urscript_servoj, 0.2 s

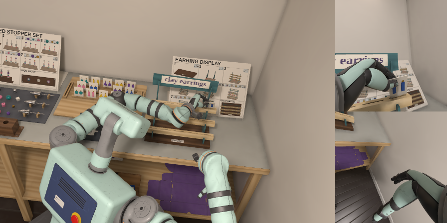R joints 134 121 -60 132 -126 147 -167, 357 -351 195, -23 13 -97, 84 -48 -26, 81, tips 13 -10 103, 18 89 104, 3 90 105. L joints 119 33 -73 83 38 -95 157, 758 -47 202, 81 -36 -46, -59 -58 -57, 0, tips 13 -35 104, 17 -44 106, 3 -44 106. Torso joints 61. Base. Camera -275 -558 1089, 62 44 -65, 65 -75 11
servoj([2.3395, 2.1042, -1.0422, 2.2970, -2.1935, 2.5726, -2.9069]) # right
rq_move(0) # right
set_thumb([0.013, -0.010, 0.103]) # right
set_index([0.018, 0.089, 0.104]) # right
set_middle([0.003, 0.090, 0.105]) # right
servoj([2.0694, 0.5783, -1.2764, 1.4425, 0.6597, -1.6512, 2.7479]) # left
rq_move(255) # left
set_thumb([0.013, -0.035, 0.104]) # left
set_index([0.017, -0.044, 0.106]) # left
set_middle([0.003, -0.044, 0.106]) # left
set_torso([0.061])
set_base([0.000, 0.000, 0.0000])

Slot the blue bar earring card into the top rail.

servoj([2.3398, 2.1043, -1.0485, 2.2982, -2.1905, 2.5657, -2.9014]) # right
servoj([2.0403, 0.5703, -1.2450, 1.4373, 0.6306, -1.6466, 2.7256]) # left
set_thumb([0.010, -0.045, 0.101]) # left
set_index([0.017, -0.036, 0.102]) # left
set_middle([0.003, -0.039, 0.104]) # left
